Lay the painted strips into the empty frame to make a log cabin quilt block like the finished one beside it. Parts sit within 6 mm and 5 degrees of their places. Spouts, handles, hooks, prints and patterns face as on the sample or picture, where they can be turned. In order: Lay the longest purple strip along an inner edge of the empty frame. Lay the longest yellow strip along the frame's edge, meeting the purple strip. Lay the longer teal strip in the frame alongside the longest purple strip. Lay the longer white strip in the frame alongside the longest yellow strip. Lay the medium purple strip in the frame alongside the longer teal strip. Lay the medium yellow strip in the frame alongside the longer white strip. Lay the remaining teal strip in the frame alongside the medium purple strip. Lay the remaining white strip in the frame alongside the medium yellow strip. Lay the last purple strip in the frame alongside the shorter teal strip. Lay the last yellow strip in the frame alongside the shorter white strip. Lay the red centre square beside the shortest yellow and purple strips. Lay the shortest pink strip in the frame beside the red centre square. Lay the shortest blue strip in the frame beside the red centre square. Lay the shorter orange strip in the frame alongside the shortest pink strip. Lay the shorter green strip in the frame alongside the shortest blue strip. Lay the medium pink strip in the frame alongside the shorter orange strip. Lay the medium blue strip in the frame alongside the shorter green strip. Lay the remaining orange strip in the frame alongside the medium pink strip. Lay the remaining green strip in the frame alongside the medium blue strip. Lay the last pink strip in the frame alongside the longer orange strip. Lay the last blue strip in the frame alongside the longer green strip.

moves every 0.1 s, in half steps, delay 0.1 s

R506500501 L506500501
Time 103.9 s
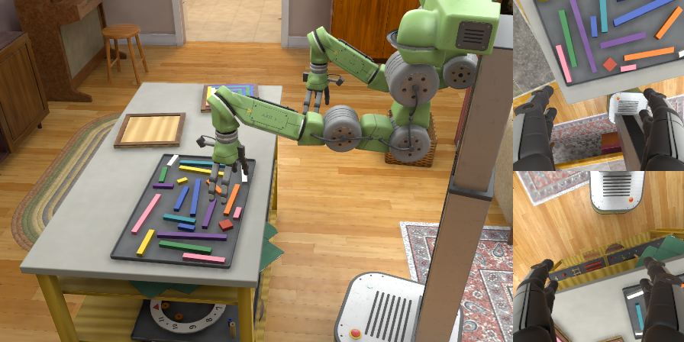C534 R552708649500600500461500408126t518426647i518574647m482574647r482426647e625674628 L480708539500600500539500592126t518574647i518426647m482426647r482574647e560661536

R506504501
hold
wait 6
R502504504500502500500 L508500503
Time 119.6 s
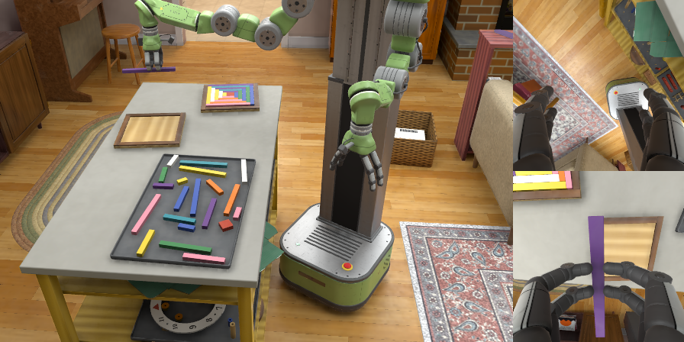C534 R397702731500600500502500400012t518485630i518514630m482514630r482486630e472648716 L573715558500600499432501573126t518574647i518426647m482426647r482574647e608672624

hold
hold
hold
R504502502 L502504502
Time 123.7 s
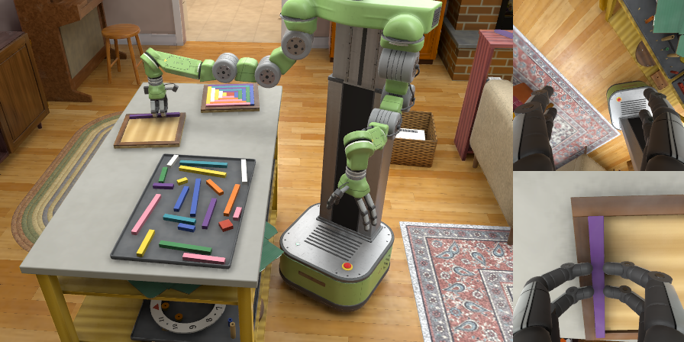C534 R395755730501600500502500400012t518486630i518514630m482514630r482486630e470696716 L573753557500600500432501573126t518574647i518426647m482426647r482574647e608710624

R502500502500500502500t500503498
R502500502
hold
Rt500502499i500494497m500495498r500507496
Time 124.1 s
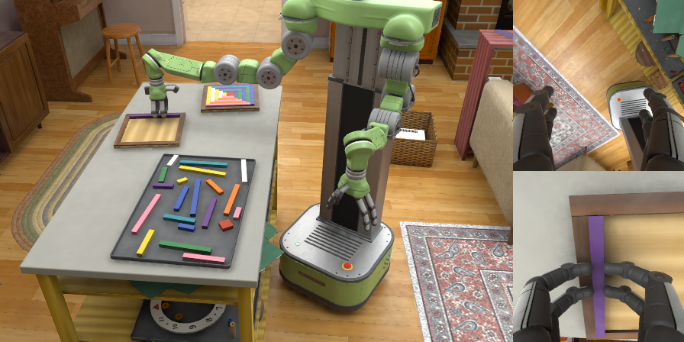C534 R395755730499600500501500400012t518486630i518514630m482514630r482486630e472697716 L573753557500600500432501573126t518574647i518426647m482426647r482574647e608710624

R502500502t500501500i500498499m500498499r500502499
Rt500499500i500501500m500501500r500499500
Rt500498500r500498500
R502496502t500497500i500502500m500502500r500497500
R502484502t500497500i500503500m500503500r500497500
R504470500t500496500i500504500m500505500r500496500
R507458489i500504500
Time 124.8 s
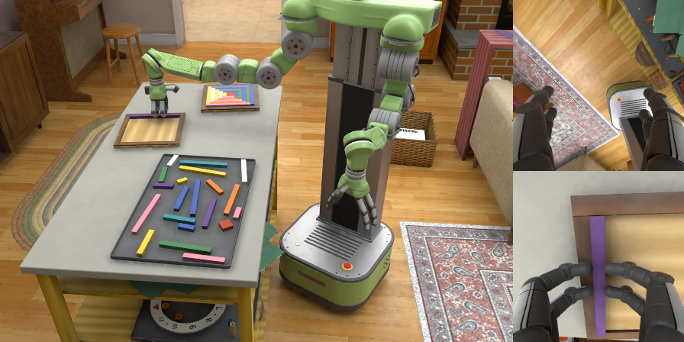C534 R395754731500600500501500400017t518483630i518516630m482516630r482483630e472697716 L573753557500600499432501573126t518574647i518426647m482426647r482574647e608710624

R513450476
R525450455500504500500
R536454431500506498500r500499500
R547466406500508498500
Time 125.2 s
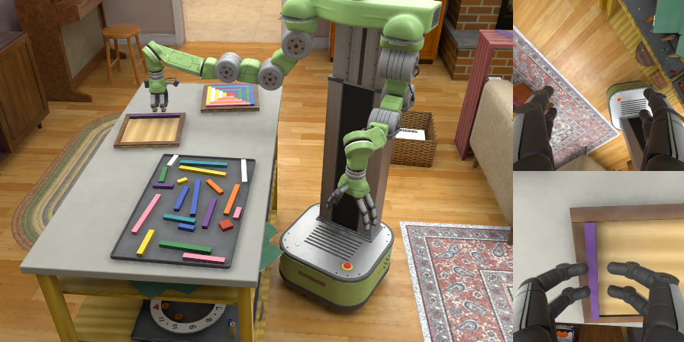C534 R398745726499600500500500400023t518480630i518519630m482520630r482481630e474695714 L573753557500600499432501573126t518574647i518426647m482426647r482574647e608710624

R554476391500508498500
R559488382500510498500
R560494380498510498500e546514450
R560500380498510498500e545514452
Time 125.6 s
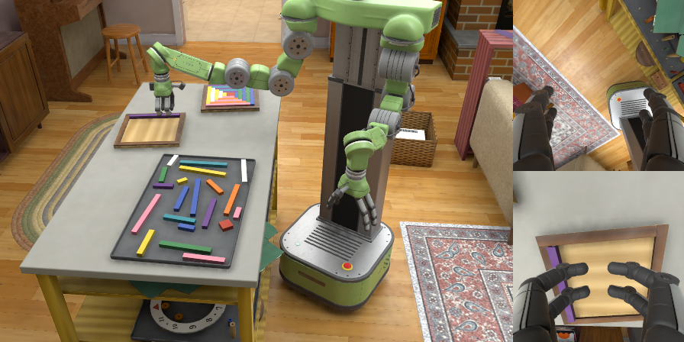C534 R408740705499600501495501400024t518480630i518520630m482520631r482480630e483697704 L573753557500600500432501573126t518574647i518426647m482426647r482574647e608710624

R560500380500508498500e541512453
R560500380500508498500e541502455 Le500502498
R558500380498510500500e535502458
R558500380498510500500e531508458
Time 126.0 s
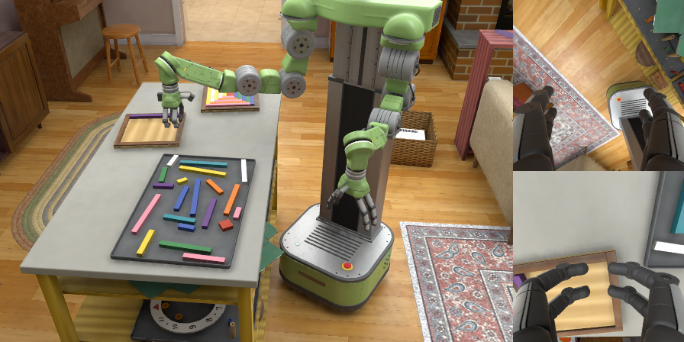C534 R420740680499600501488501401024t518480630i518520630m482520631r482480630e492700694 L573753557500600500432501573126t518574647i518426647m482426647r482574647e608710624

R561500382500510498500e523510457
R559498382500508498500e521504457
R559500382498508498500e519498457
R559500382498510500500e517494456
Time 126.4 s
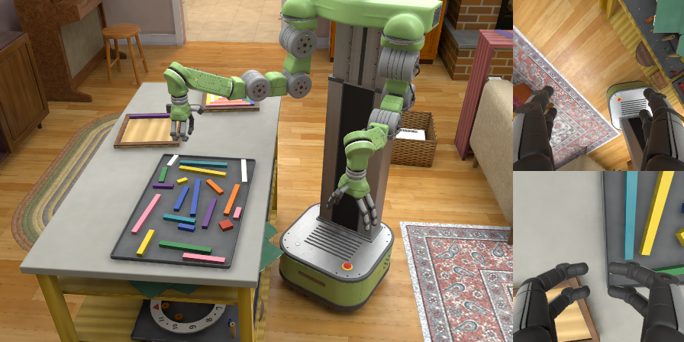C534 R431740655499600501481501402024t518480630i518520630m482520631r482480630e499701685 L573753557500600499432501573126t518574647i518426647m482426647r482574647e608710624

R559498384498510500500e517490454 Le500502498
R554498393498508500500
R547498406498506498500
R536500429498506500500
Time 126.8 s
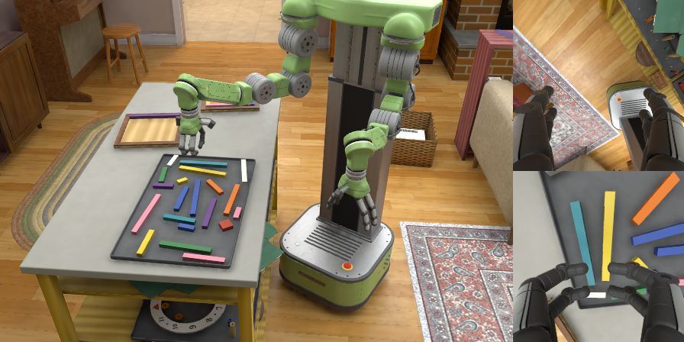C534 R443740631499600501475501403024t518480630i518520630m482520631r482480630e502699675 L573753557500600500432501573126t518574647i518426647m482426647r482574647e608710624

R527500453498504500500
R513498476
R505496493
hold
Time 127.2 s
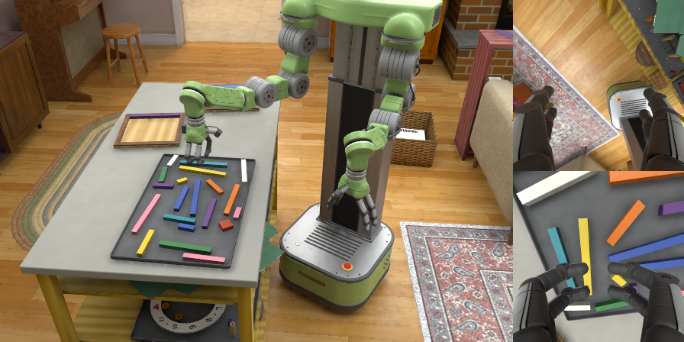C534 R448740619499600501472500404024t518480630i518520630m482520631r482480630e503700670 L573753557500600500432500573126t518574647i518426647m482426647r482574647e608710624

hold
hold
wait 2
R500500502
hold
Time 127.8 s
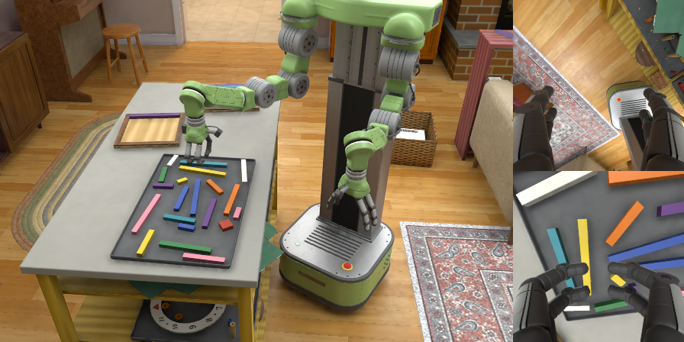C534 R449740619500600500472500404024t518480630i518520630m482520631r482480630e503700670 L573753557500600500432500573126t518574647i518426647m482426647r482574647e608710624

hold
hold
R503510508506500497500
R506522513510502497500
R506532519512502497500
